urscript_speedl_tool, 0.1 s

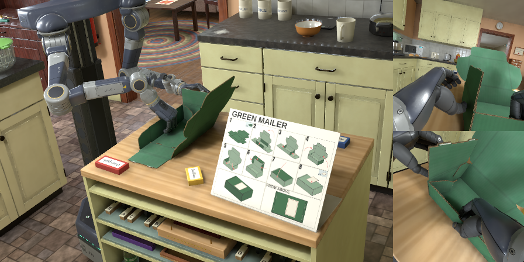R -200 865 1720, -15 96 25, 95 21 -22, 0, tips 18 41 123, 21 55 124, 3 51 123, -11 46 119, -27 53 109. L -68 813 1807, 17 43 -88, -85 52 9, 48, tips 13 -16 124, 21 -78 125, 4 -79 125, -13 -79 121, -27 -81 109. Base. Camera 885, -4 46 89, 100 9 0

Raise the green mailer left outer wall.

speedl(in_tool([0.000, 0.000, 0.000, 0.00, 0.00, 0.00]), a=5) # right
rq_move(255) # right
set_thumb([0.000, 0.000, 0.000]) # right
set_index([0.000, 0.000, 0.000]) # right
set_middle([0.000, 0.000, 0.000]) # right
set_ring([0.000, 0.000, 0.000]) # right
set_little([0.000, 0.000, 0.000]) # right
speedl(in_tool([-0.009, -0.030, 0.005, -0.16, 0.15, -0.17]), a=5) # left
rq_move(20) # left
set_thumb([0.014, 0.100, -0.033]) # left
set_index([0.000, -0.090, 0.000]) # left
set_middle([0.000, -0.080, 0.000]) # left
set_ring([0.000, -0.080, 0.000]) # left
set_little([0.000, -0.070, -0.010]) # left
set_base([0.000, 0.000, 0.00])
